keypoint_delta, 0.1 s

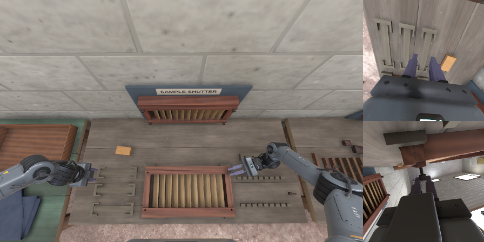R 269 845 34, -92 30 -25, 27 1 -96, 16. L -435 771 16, -2 100 0, 0 0 100, 32. Base. Head 0 69. Camera 943, 0 93 36, 100 0 0

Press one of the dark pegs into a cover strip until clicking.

R500508499504501485496501516 L500500500 B500500500
